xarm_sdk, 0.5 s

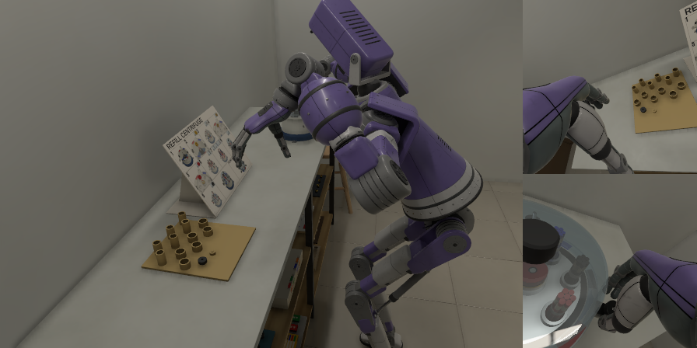R 408 -700 139, -1 0 -100, 78 -62 -1, 32, tips 11 20 124, 23 68 125, 6 68 126, -10 40 66. L 330 400 341, 0 0 -100, -92 -39 0, 96, tips 15 12 123, 21 -106 124, 4 -106 125, -13 -107 122. Base. Camera 62 1223 731, 28 -85 -45, -96 -28 -7
right.set_servo_cartesian([407.7, -700.0, 139.1, -179.6, 0.2, 51.4])
right.set_gripper_position(287)
right.move_thumb(11.1, 20.5, 124.5)
right.move_index(23.2, 67.6, 125.4)
right.move_middle(6.5, 68.2, 125.5)
right.move_ring(-9.8, 40.1, 65.5)
left.set_servo_cartesian([329.6, 399.6, 340.7, 180.0, 0.0, -67.1])
left.set_gripper_position(850)
left.move_thumb(15.1, 12.0, 123.1)
left.move_index(21.1, -105.7, 124.2)
left.move_middle(4.0, -106.2, 125.3)
left.move_ring(-12.5, -106.9, 121.5)
base.move(0.0, 0.0, 0.0)

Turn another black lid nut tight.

right.set_servo_cartesian([398.3, -729.4, 139.2, -179.8, 0.1, 51.1])
right.set_gripper_position(239)
right.move_thumb(14.7, 25.4, 124.2)
right.move_index(23.4, 66.6, 124.5)
right.move_middle(6.7, 67.4, 124.4)
right.move_ring(-9.8, 40.1, 65.6)
left.set_servo_cartesian([330.2, 399.9, 340.4, 180.0, 0.0, -67.1])
base.move(0.1, 0.0, 0.0)
